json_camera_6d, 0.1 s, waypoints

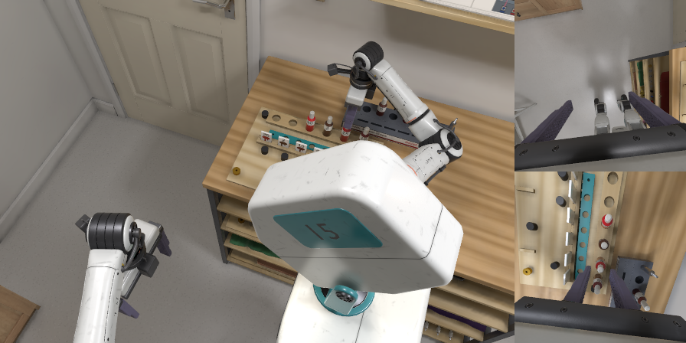R 290 -166 1312, 1 51 86, 36 -80 47, 44. L -224 227 873, 0 51 86, 38 -80 47, 128. Base. Camera 1172, 0 -51 -86
{"right": {"position": [0.290, -0.166, 1.312], "rotation": [-0.932, -0.307, 0.191, 0.361, -0.803, 0.474], "gripper": 0.044}, "left": {"position": [-0.224, 0.227, 0.873], "rotation": [-0.927, -0.322, 0.193, 0.375, -0.797, 0.473], "gripper": 0.128}, "base": [0.000, 0.000, 0.000]}

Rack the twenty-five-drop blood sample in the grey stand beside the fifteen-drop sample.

{"right": {"position": [0.290, -0.153, 1.334], "rotation": [-0.935, -0.307, 0.179, 0.355, -0.805, 0.475], "gripper": 0.044}, "left": {"position": [-0.224, 0.227, 0.873], "rotation": [-0.927, -0.322, 0.193, 0.375, -0.797, 0.473], "gripper": 0.128}, "base": [0.000, 0.000, 0.000]}
